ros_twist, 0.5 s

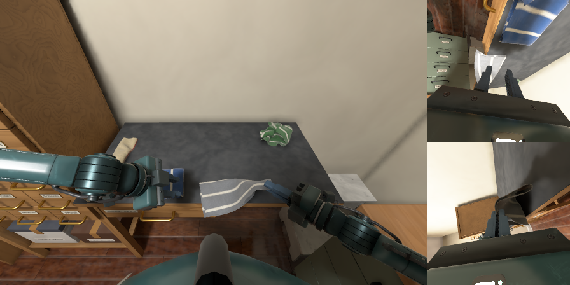R 399 -159 950, 69 70 -18, -13 -13 -98, 4. L 384 107 970, 41 -44 -80, 91 20 36, 30. Base. Head 0 42. Camera 112 0 1380, 74 0 -67, 0 -100 0

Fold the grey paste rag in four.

right_twist: {linear: {x: 0.031, y: 0.015, z: 0.070}, angular: {x: -0.27, y: 0.25, z: 0.07}}
right_gripper: {position: 0.005}
left_twist: {linear: {x: 0.034, y: 0.013, z: 0.026}, angular: {x: -0.20, y: 0.10, z: -0.09}}
left_gripper: {position: 0.030}
cmd_vel: {linear: {x: 0.000, y: 0.000}, angular: {z: 0.000}}
head: {pan: 0.00, tilt: 0.00}
